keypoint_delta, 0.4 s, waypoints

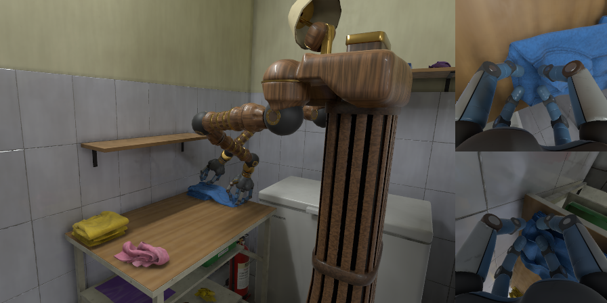R -136 518 1771, -58 79 20, 27 42 -87, 34, tips 0 -27 179, 27 0 179, 0 27 179, -27 0 178. L 70 566 1538, -27 93 25, -96 -26 -7, 44, tips 0 31 179, 31 0 179, 1 -32 178, -31 0 179. Base. Camera 592, 0 17 98, 100 -3 0

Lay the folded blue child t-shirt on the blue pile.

R506482498496493514504506488t500492500i508500500m500508500r492500500 L499488498488498499511504501t500504500i511498502m500492502r496500500 B500500500
